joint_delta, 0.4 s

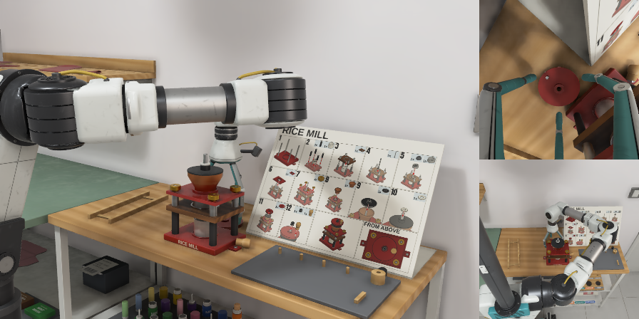R joints 99 49 -102 93 -87 82 38, 548 -211 29, 0 0 -100, -100 -9 0, 110, tips 0 -61 200, 53 31 200, -53 31 200. Torso joints 324. Base. Camera -531 -906 471, 83 50 -22, 52 -85 2

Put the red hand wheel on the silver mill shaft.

R484499496497489484500499t500500500i500500500m501500500
